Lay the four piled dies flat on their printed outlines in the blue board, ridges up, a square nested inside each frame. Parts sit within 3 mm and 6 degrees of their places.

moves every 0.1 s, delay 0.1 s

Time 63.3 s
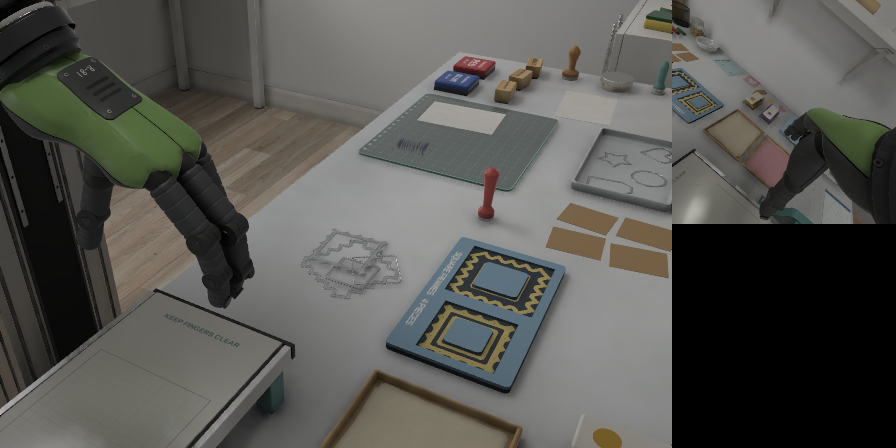C533 R472569346500600500594500466096t515488623i521606624m504606625r487607622e408461351

hold
Rm500498500
Ri498500500m500481499r500489501
Ri496500500m500456485r500458494
Ri495500500m502444462r502436467
Rm502458456r503448447
Ri498500500m502481468r502476456
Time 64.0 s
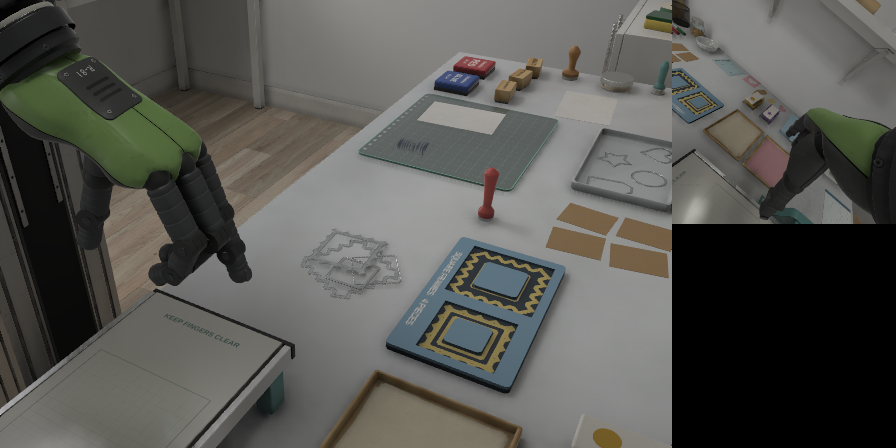C533 R472569346500600500594500466076t515488623i517605624m505553600r488551604e408461351

Rr501496478
Rm500499493r500499493
Rm500500495r500500495
B500500502
Rr500501498 B500500509
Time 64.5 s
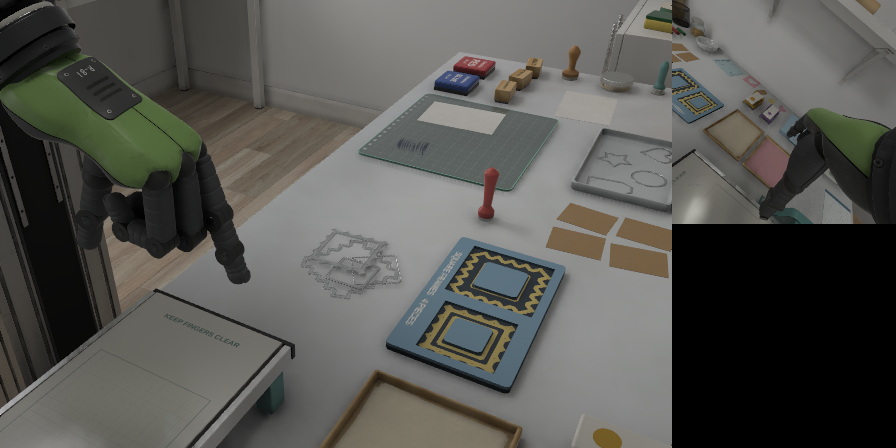C533 R472569346500600500594500466072t515488623i516605624m506544575r490539567e408461351

B500500518
B500500528
R502500501 B500500536
B500500545
R501500501 B500500552
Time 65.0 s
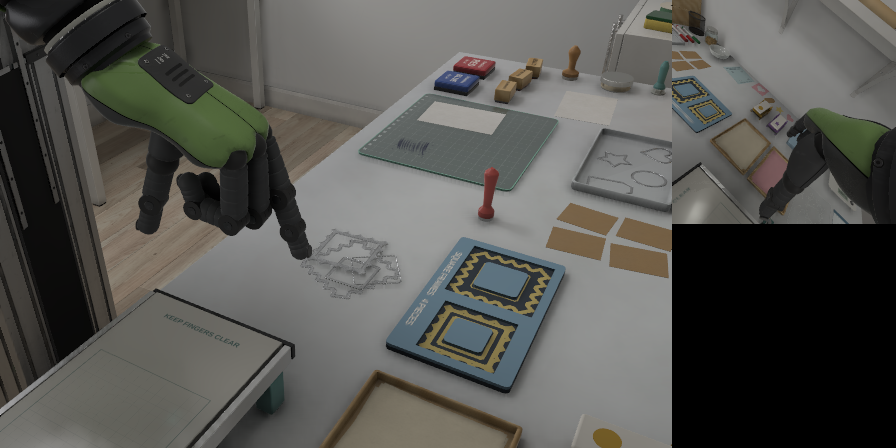C533 R486569355500600500597500476072t515488623i516605624m506544574r490540566e422460353

B500500559
B500500565
B500500570
R501499501 B500500575
B500500579
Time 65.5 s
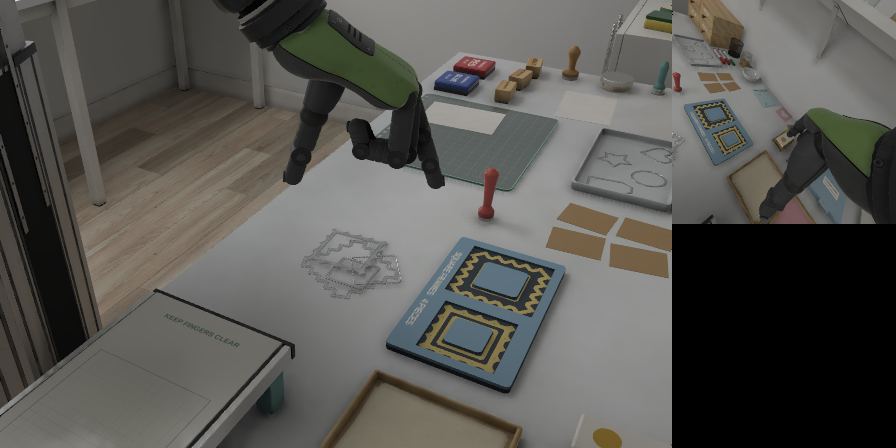C533 R511569377500600500600500497072t515488623i516605624m506544574r490540566e445460360

B500500582
B500500583
B500500585
R499500501 B500500584
B500500583
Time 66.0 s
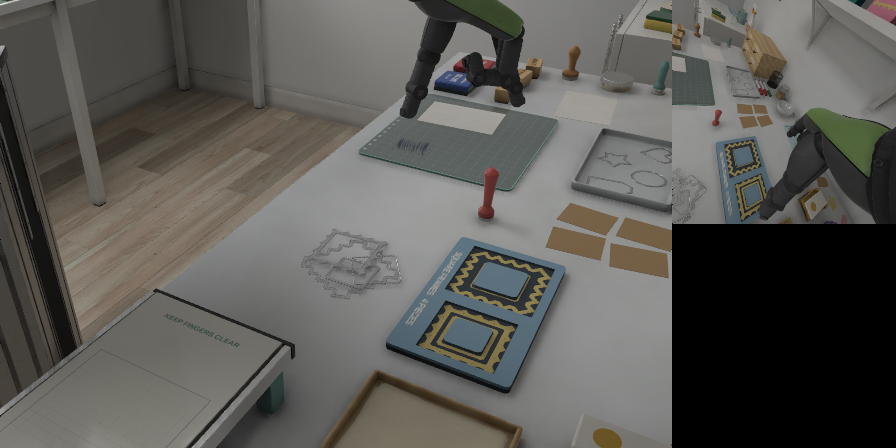C533 R537569416500600500596500528072t515488623i516605624m506544574r490540566e479460380

B500500581
B500500578
B500500573
B500500568
B500500562
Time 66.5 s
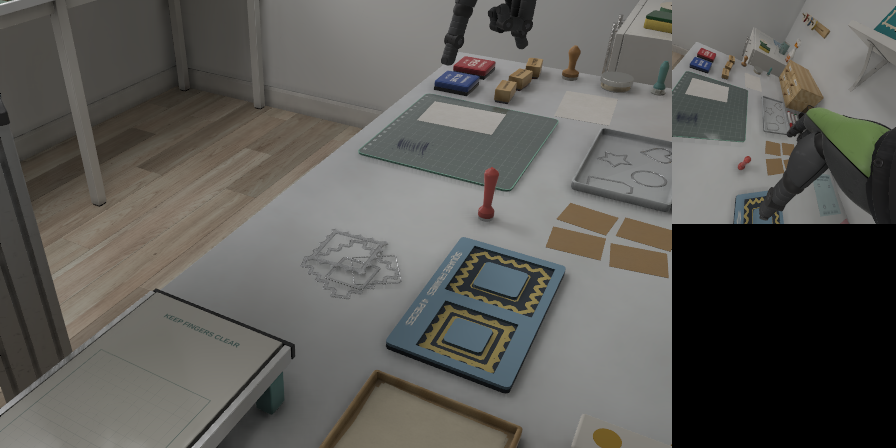C533 R549569462500600500583500556072t515488623i516605624m506544574r490540566e508460413

B500500556
R500500499 B500500549
B500500540
B500500532
B500500523
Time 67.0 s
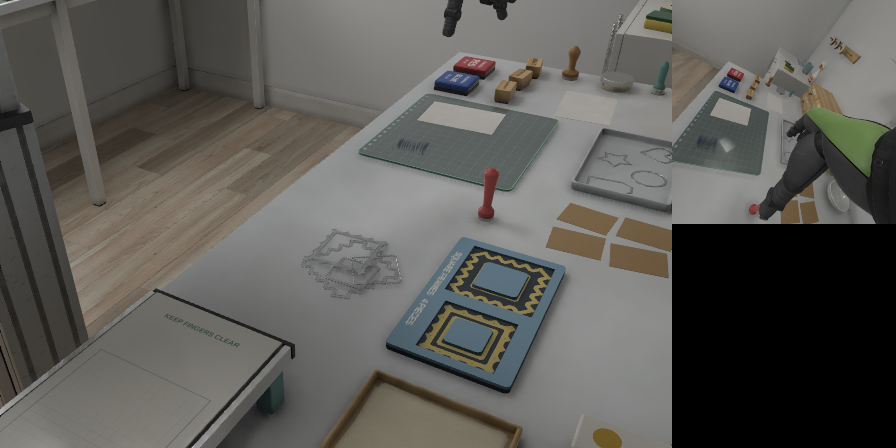C533 R550569488500600500572500569072t515488623i516605624m506544574r490540566e517460433

R500500499 B500500514
R500500498
hold
hold
hold
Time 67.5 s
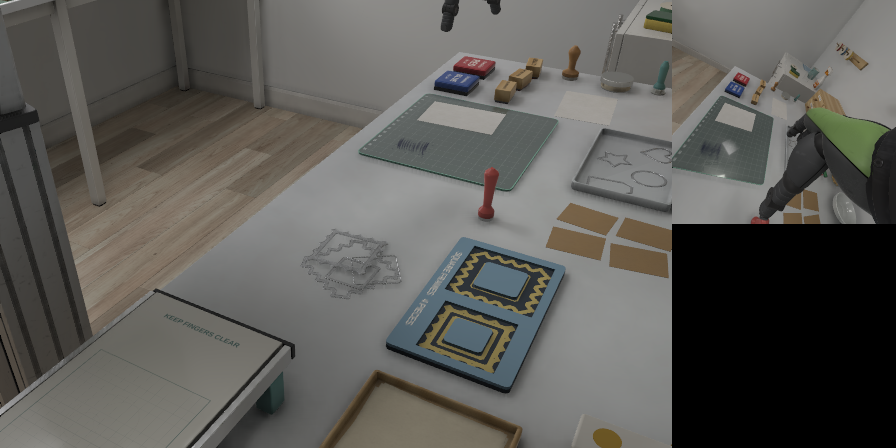C533 R550569491500600500571500571072t515488623i516605624m506544574r490540566e518461435

hold
R501500498500500499500t500501500i500499500
R507504487499501496500t500509501i499491501
R514507474498502493500t500511501i500489501
R517511462497502491500t500515501i500484501
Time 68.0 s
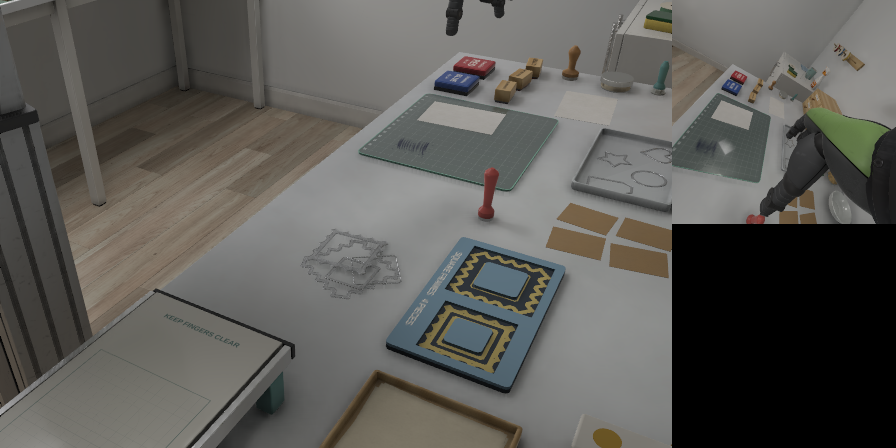C533 R553571486505600499572497570060t515495624i515597625m506544574r490540566e517464429

R516514456496503490500t500513500i500486500
R513518452495504489500t500513500i500487500
R510520452494504489500i500494500
R506521454493504490500t500511500i500490500m500500499r500500499
R504522458493505490500t500502500i500497500m501500500r501500500
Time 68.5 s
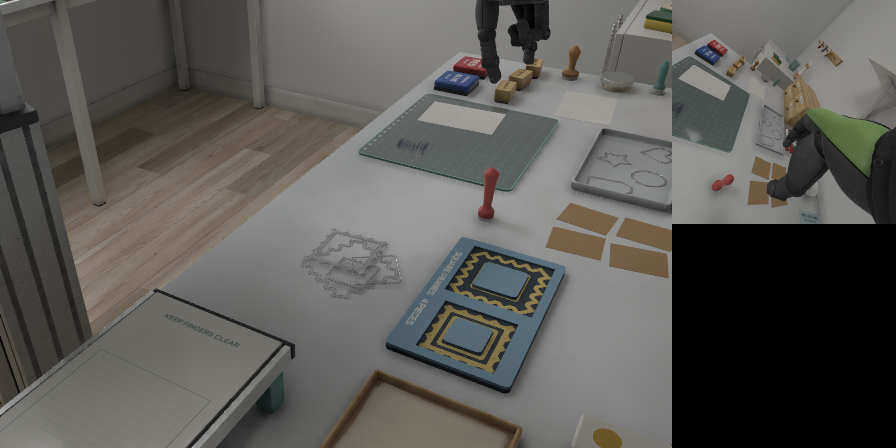C533 R560579464522597490574490566036t515511624i515581625m506544574r490540566e508478411

R501524465494505491500t500503500i500497500r501500500
R500525474494505492500t500508499i500491499m500500499r500500499
R499525486494505493500t501520497i502480496m500500497r499500497
R499525498494504495500t500502500i500499500m499500500r499500500
R498525512495502496500t500494501i500509501
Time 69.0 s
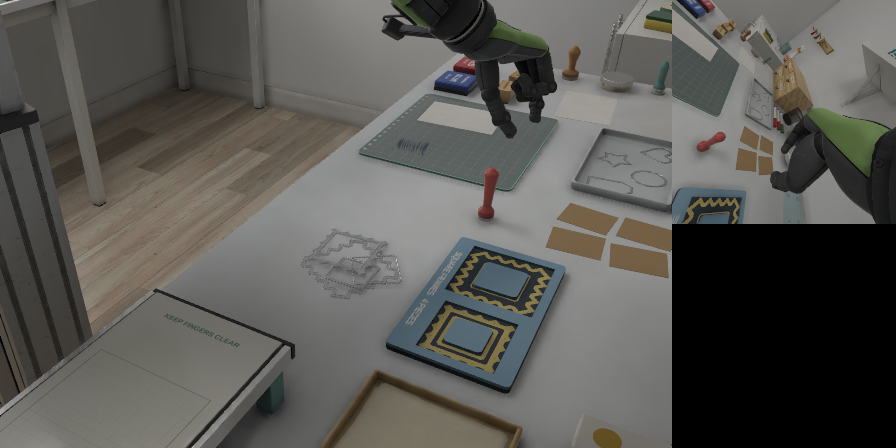C533 R561592449533591477579486560013t516526623i516564623m506544572r490540564e488506397

R498524523496501498500m500500502
R496522532497500499500i499506501m500500501
R494519537498498501500
R493516539498497502500t500499500
R492514535498497502500
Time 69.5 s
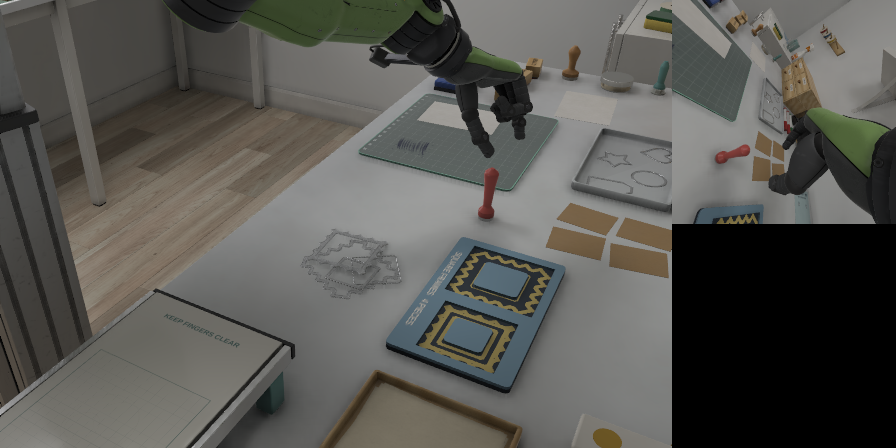C533 R558604465535589472578489562029t515516624i515578626m506543574r490540566e474540413

R494508522
hold
hold
hold
R502514496501501501500t500505500i500495500
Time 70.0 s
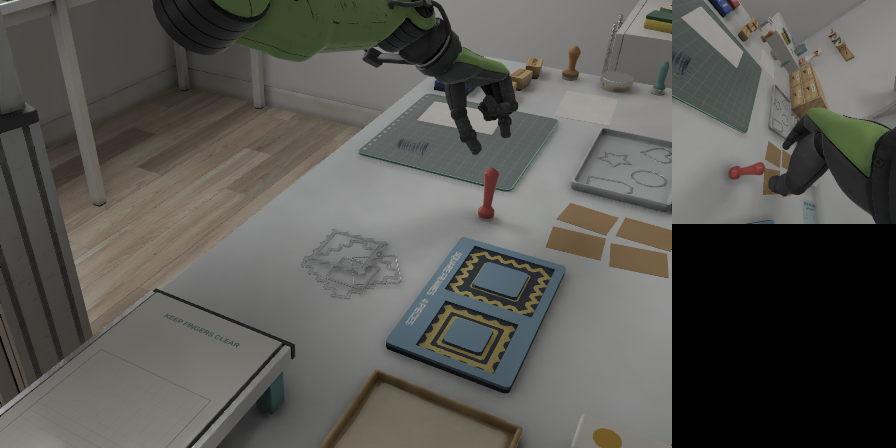C533 R557606470534590471577491563030t515516624i515578626m506543574r490540566e472545418

R503528494501501502500t500504499i500496499
R502531496501501502500t500509499i501491499m500500498r500500498
R502526498501500502500t500501500i500498500m500500501r500500501
R501519499t500503500i500495500m500500499r501500500
R500514500t500499500i500501500m500500501r500500501
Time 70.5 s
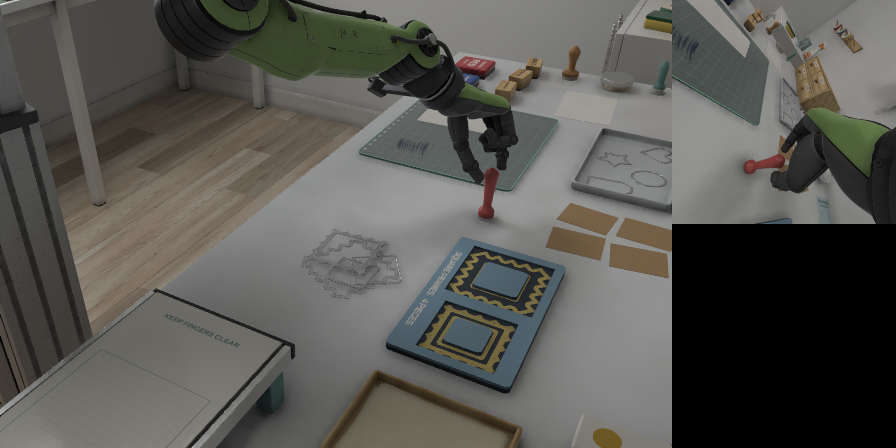C533 R558619469531591472578492562020t515522624i515571625m506543574r490540565e471549424

R501507500
R500503500t500499500i500502500
R500501500
Rt500503500i500497500
Rt500504500
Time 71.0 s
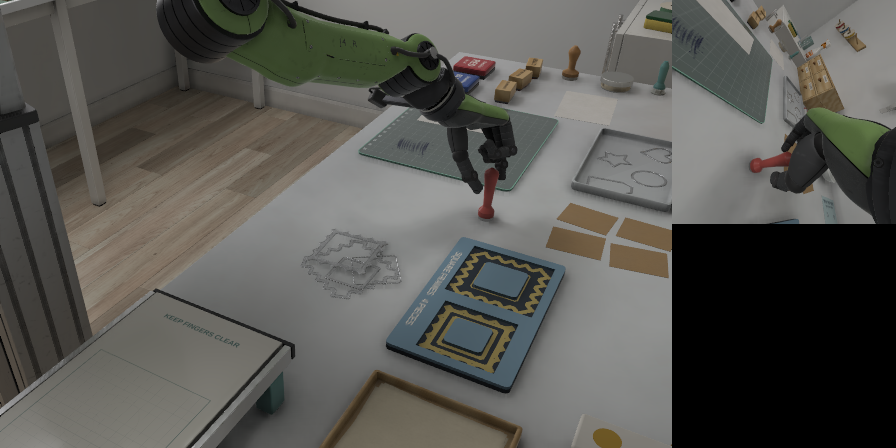C533 R558622469531591473578493562020t515522624i516572625m506543574r490540566e471550426

Ri500496500
Rt499503500i499496500
Rt499503500i499496500
Ri500496500
Rt500503500i500495500
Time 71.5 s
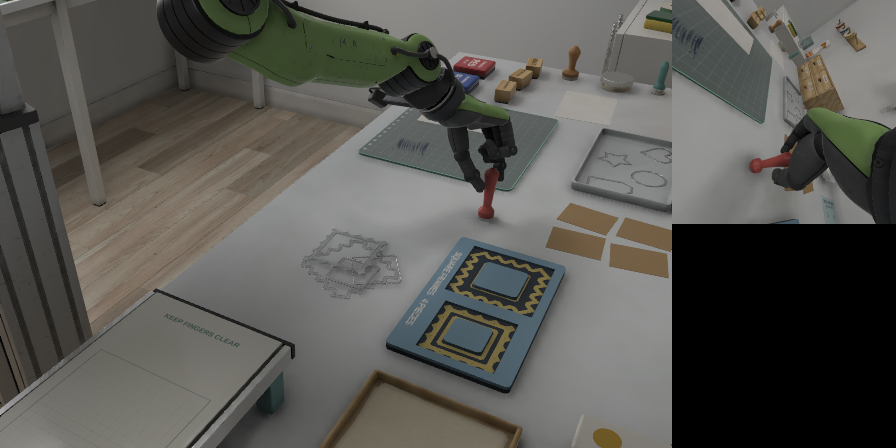C533 R558622469531591473578493562013t515527624i515566625m506543574r490540566e471550426

Ri500495500
Rt500503500i500495500
Rt500503500i500495500
Rt500501501i500499500
Rt501503499i501496498
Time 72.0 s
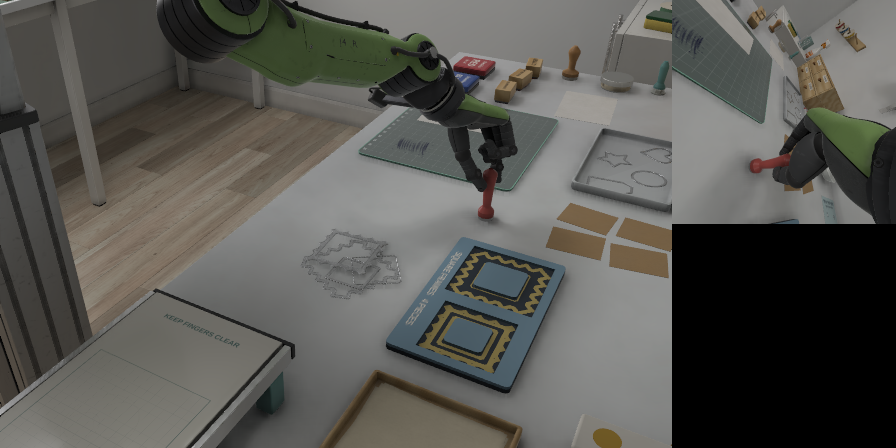C533 R558622469531591473578493562008t515530624i515561626m506543574r490540566e471550426

Rt501507498i501492497m500500498r500500498
Rt502511496i502489496m500500497r500500497
Rt501511497
R499496500m500500497r500500497
R499491500m500500497r500500497
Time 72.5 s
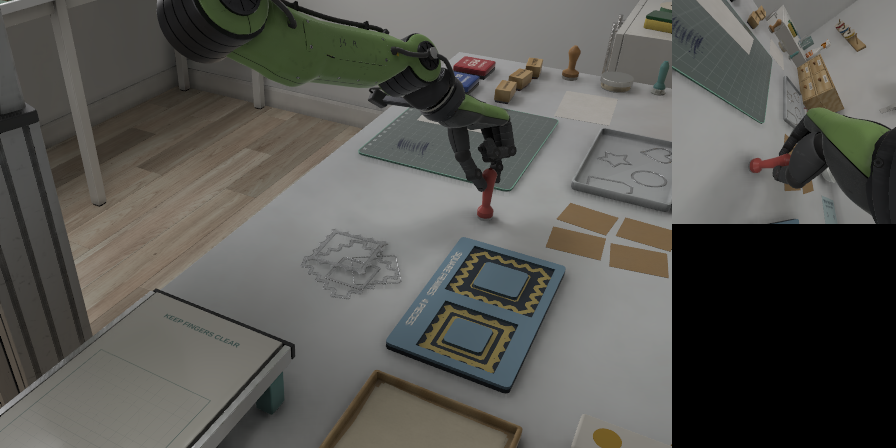C533 R558622469530591473578493562006t515531624i516560625m506544571r490540563e471550426

R499485500i501490497m500500497
R499481501500500499500m500500497r500501497
R499486501
Rm500500497r500501497
R500499500
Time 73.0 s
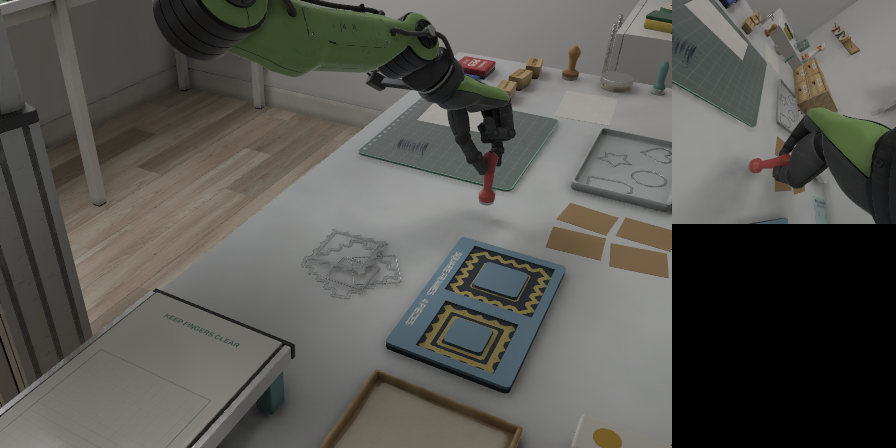C533 R557615469532591473578492562006t515530624i516559625m506544567r490541558e471547422

Rm500500497r500501498
hold
R500500500
Rm500501498r500501499 B500500502
B500500507
B500500510
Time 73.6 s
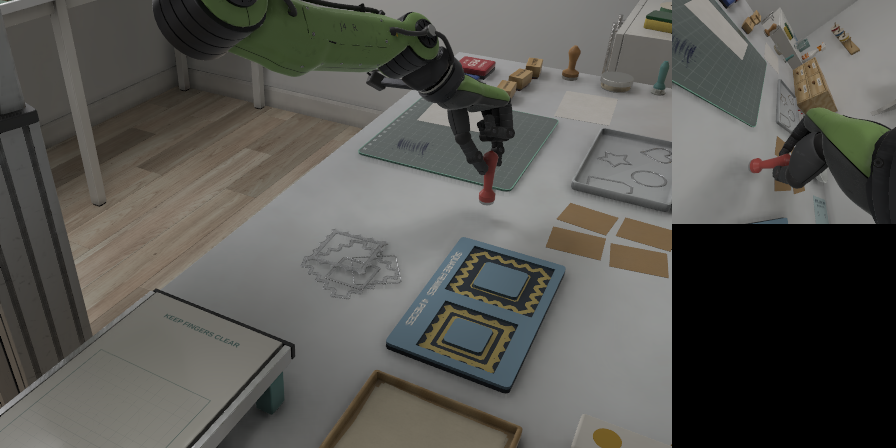C533 R558615469532591473578492562007t515530624i516559625m506544563r490543556e471547422

hold
hold
hold
R498499499500499500500
R488498498499496500500
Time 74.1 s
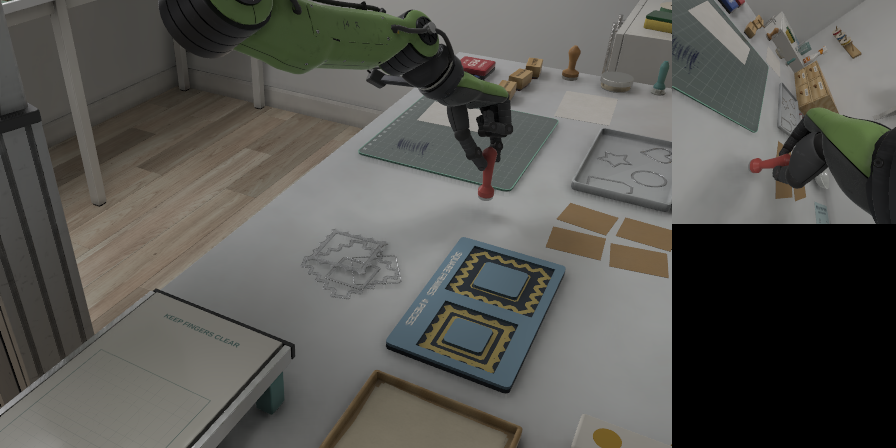C533 R558615472532591473577492564007t515530624i516559625m506545562r490543556e472547423

R477497496497492500500
R467497493497488500500
R462497492497486500500
R458499491497485501500
R455500490497484501500
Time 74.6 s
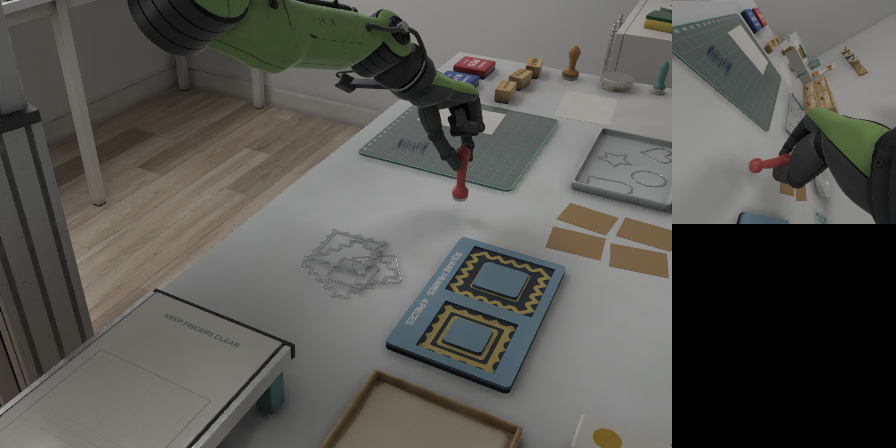C533 R546614469537590475566494575007t515530624i516559625m506545562r490543556e467543413

R453502489497483502500
R453502489498482502500
R453503488498483503500
R454503487499484503500
R458504488500486503500
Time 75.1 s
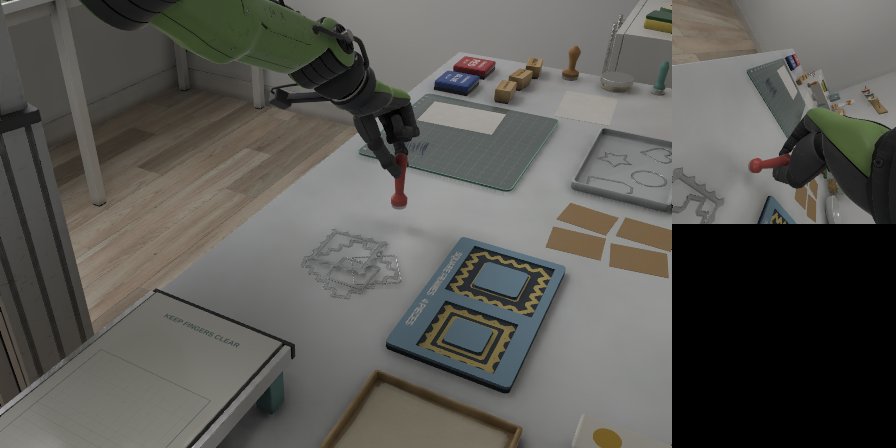C533 R520615464541590483537500593007t515530624i516559625m506545562r490543556e457530397

R461505489500488502500
R467507490501491502500
R473507491501493501500
R484504494
hold
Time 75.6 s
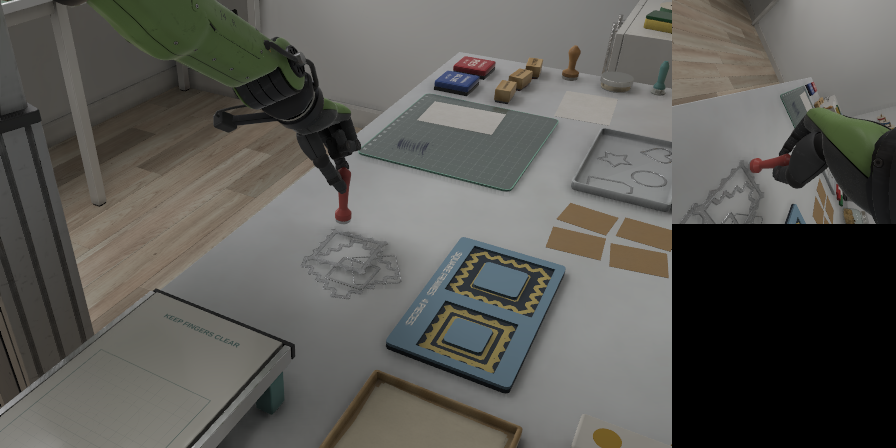C533 R502618459541591492519500598007t515530624i516559625m506545562r490543556e450526392

hold
R500500500
R500501499
R499505498501500499500
R499509497
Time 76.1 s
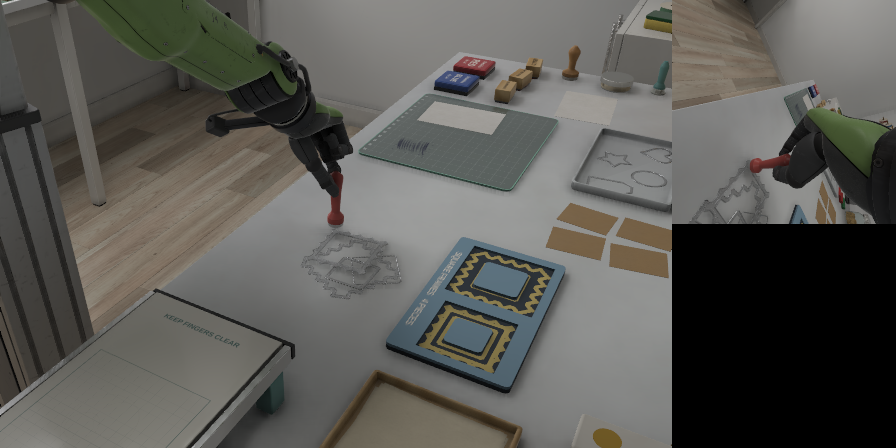C533 R502619458541591492519500598007t515530624i516559625m506545562r490543556e449526392

R499509498501500499500
R500505499500500499500
R500502500
hold
R500498501
